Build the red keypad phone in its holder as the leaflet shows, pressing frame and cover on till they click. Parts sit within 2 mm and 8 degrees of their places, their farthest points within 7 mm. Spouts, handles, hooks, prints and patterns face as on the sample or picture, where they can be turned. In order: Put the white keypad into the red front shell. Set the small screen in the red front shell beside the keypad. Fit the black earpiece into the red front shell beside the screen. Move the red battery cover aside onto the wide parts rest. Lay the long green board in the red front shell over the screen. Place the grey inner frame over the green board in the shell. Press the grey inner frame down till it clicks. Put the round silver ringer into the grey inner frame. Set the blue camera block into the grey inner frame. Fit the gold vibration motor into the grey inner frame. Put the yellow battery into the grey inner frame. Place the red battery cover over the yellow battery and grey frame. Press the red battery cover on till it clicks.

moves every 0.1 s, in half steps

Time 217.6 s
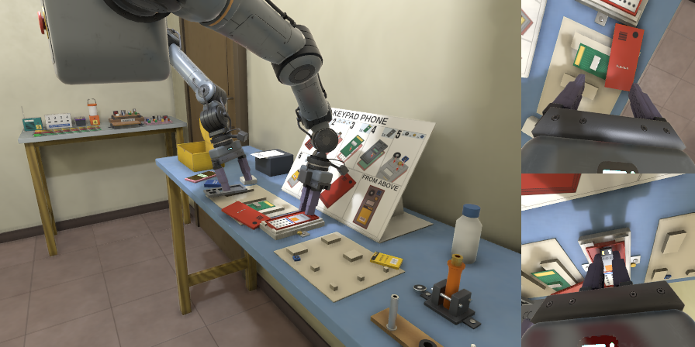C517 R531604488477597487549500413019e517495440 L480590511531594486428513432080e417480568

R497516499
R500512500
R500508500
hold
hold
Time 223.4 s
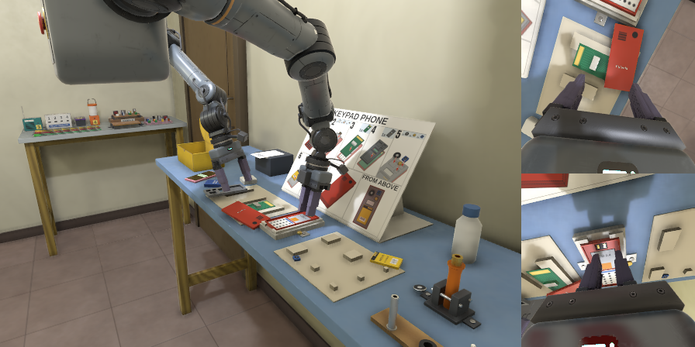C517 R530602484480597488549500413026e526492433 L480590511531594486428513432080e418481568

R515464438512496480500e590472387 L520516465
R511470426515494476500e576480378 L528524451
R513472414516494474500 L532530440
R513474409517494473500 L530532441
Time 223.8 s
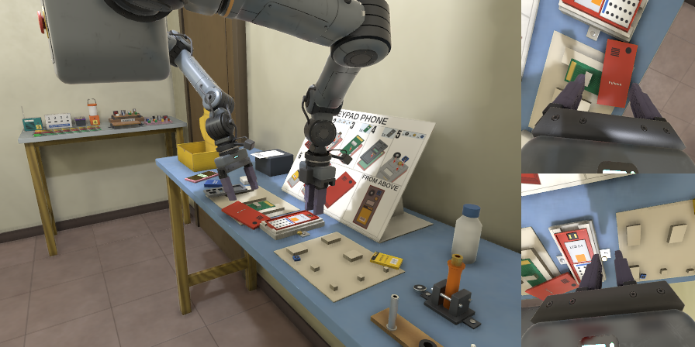C517 R534595468498600498552500415026e543486407 L486595501531594486428513432080e429486563

R512476408517494473500 L527530452
R512474408517494473500 L520528465
R511474410516492475500 L513522477
R510474416517494477500 L507516487
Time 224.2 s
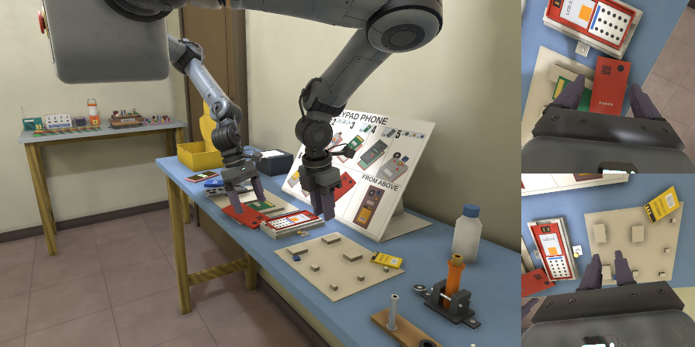C517 R538589448519597512556500417026e550481381 L491601492531594486428513432080e438493558

R509478427514496479500 L504508495
R508482442511496483500
R505488463508496489500
R504494478505498493500e495492464
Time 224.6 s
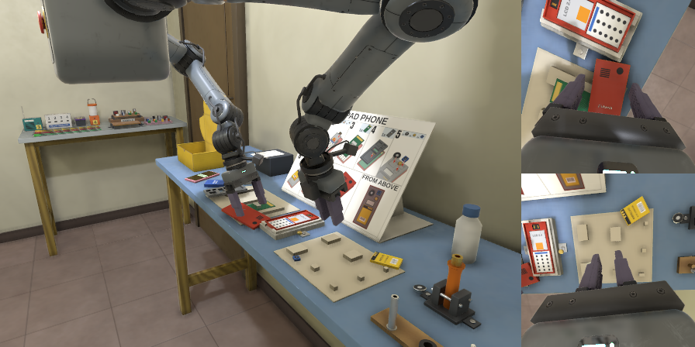C517 R539585435530593522559500419026e548479362 L491602492531594486428513432080e439494557

R503498489
hold
hold
hold
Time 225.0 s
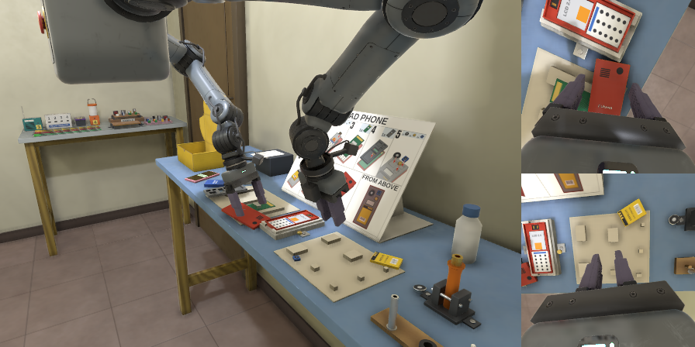C517 R540584433532592523559500419026e548478359 L491602492531594486428513432080e439494557

L500510500501502502500
L500520500
L500524500501500502500
L499522503504500503500
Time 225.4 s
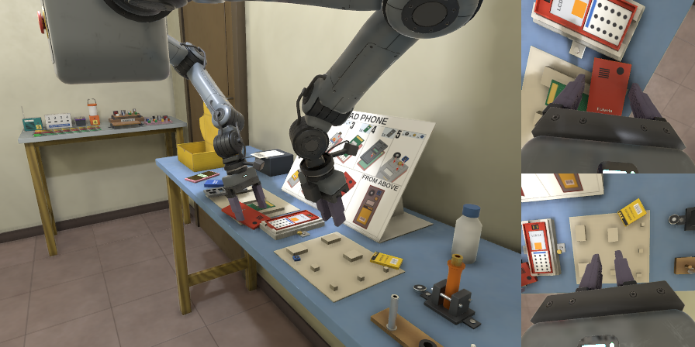C517 R540584433532592523559500419026e548478360 L491606492529595487428513432080e440496556

hold
L500502500
hold
L500500500500500500483
hold
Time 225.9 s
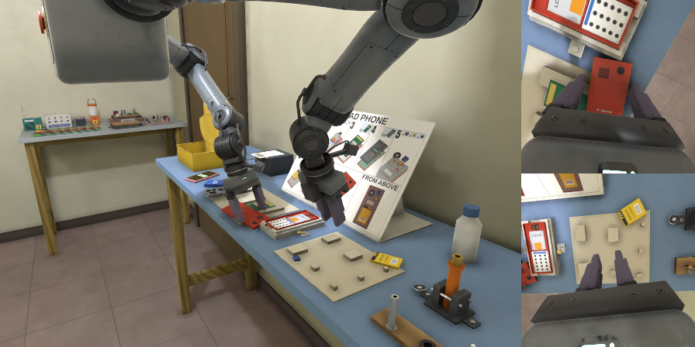C517 R540584433532592523559500419026e548478360 L491607492529595487427513432080e440496555

hold
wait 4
L500500500500500500494
hold
hold
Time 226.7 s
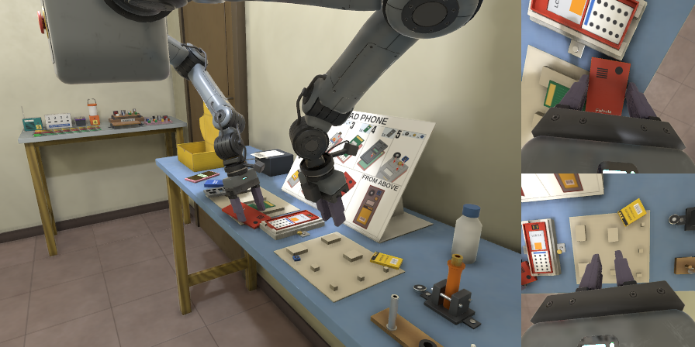C517 R540584433532592523559500419026e548478360 L491607492529595487427513432068e440496555

L498488501
L499476503
L502470512497492499500
L504468520496482500500
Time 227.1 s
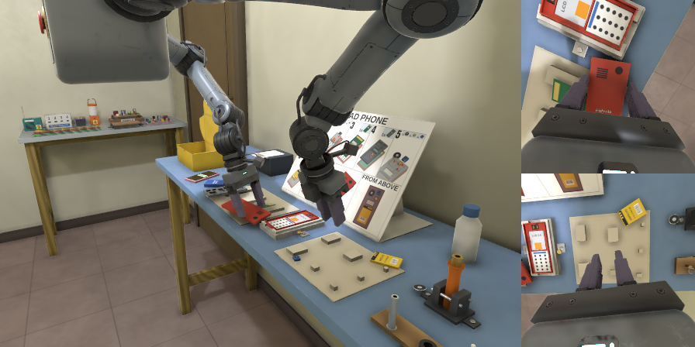C517 R540584433532592523559500419026e548478360 L491603493530595487429513431068e439494557

L503466535496472502500
L505466547496466502500
L505478547496464500500
L504492541496464500500e481492510
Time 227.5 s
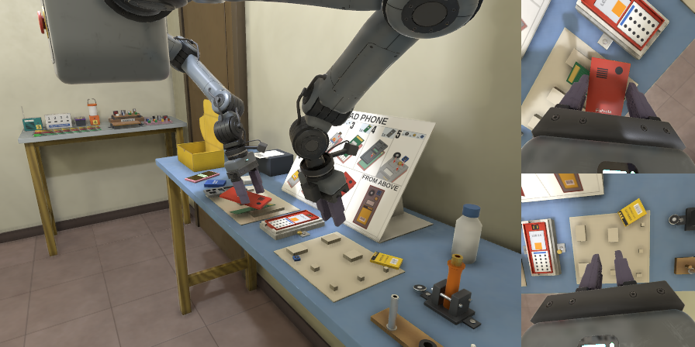C517 R540584433532592523559500419026e548478359 L492596502531595492448510415068e432490561

L504498534497464499500
L504498534497464499500
L503500537496464497500
L503504537496464497500
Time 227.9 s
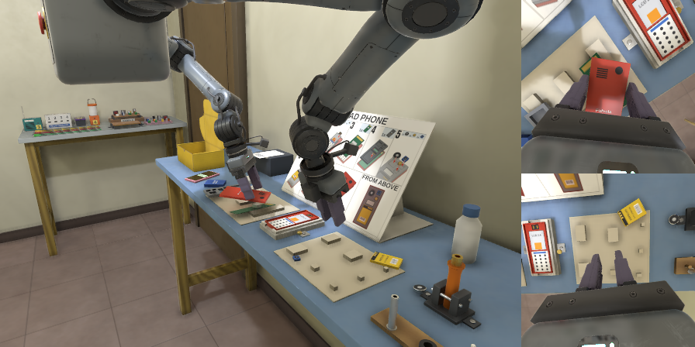C517 R540584433532592523559500419026e548478359 L493596510534594498473508404068e429490563

L504504538496464497500
L505502540496464497500
L502504542495464498500
L502504542496464497500
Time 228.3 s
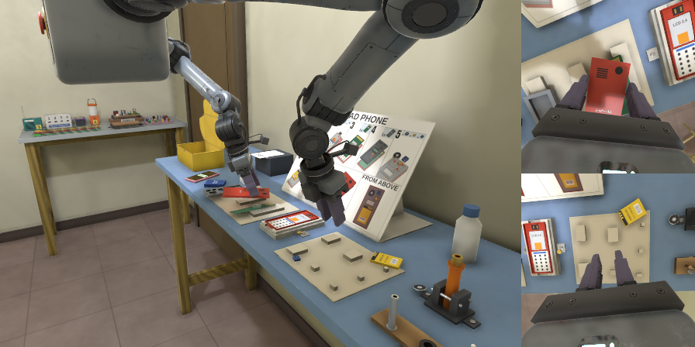C517 R540584433532592523559500419026e548478360 L494597519535594505501504400068e424491564

L503504539498464496500
L504506538496466497500
L503508537496466497500
L502510533498468496500
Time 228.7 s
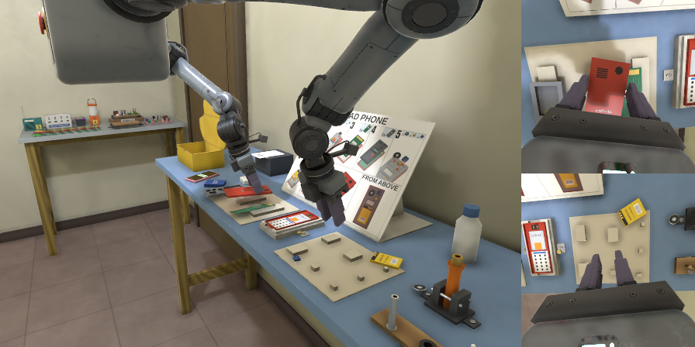C517 R540584433532592523559500419026e548478360 L494598528535593512528502404068e421493564

L501512527499474498500e501506497
L501514524499480498500e505502497
L503518523499484498500
L501526524499486498500
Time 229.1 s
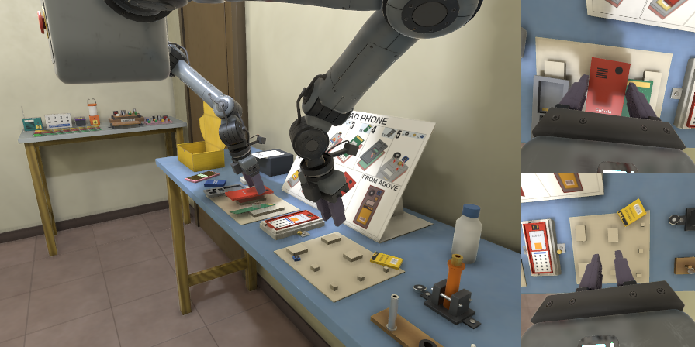C517 R540584433532592523559500419026e548478360 L494602533534593517544500410068e422494563

L502524517499490498500
L501518511500492500500
L501510506
hold
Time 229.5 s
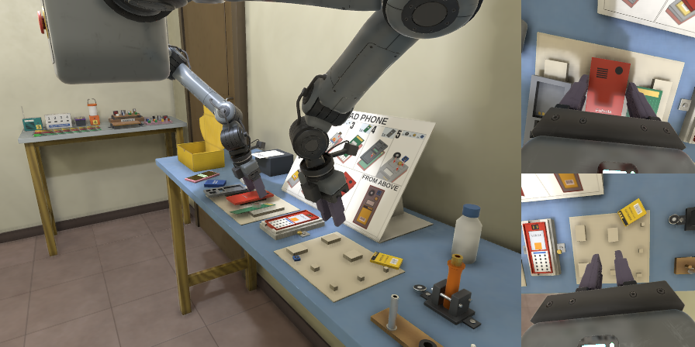C517 R540584433532592523559500419026e548478360 L495606536533593519549500413068e422496562

hold
hold
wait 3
L498504501502502499500
L498508501502504499500
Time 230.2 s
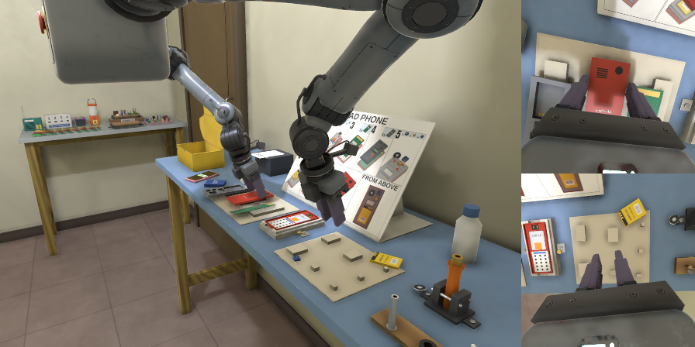C517 R540584433532592523559500419026e548478360 L495606536534592519549500413068e422496562

L498512501
L500512500
hold
L499506498
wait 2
L500500500
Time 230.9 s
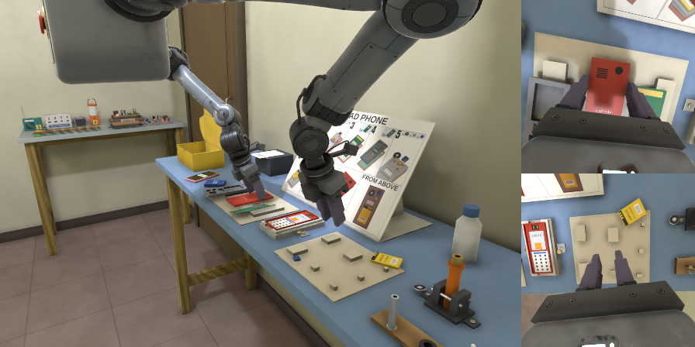C517 R540584433532592523559500419026e548478360 L495607537534592519548500412068e422497562

hold
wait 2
L500500500500500500510
L499500498500500500507
hold
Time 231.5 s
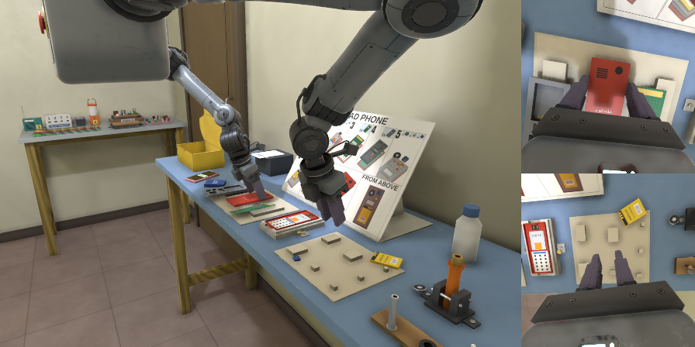C517 R540584433532592523559500419026e548478360 L494607536534592519548500412068e422497562

hold
hold
hold
L500496500
L500488500
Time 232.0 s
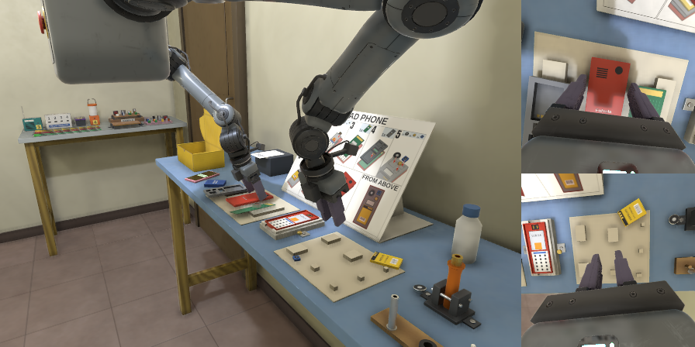C517 R540584433532592523559500419026e548478360 L494607536534592519548500412075e422497562

L502476490
L504458469
L505454445501500497469
L506468429500498496500
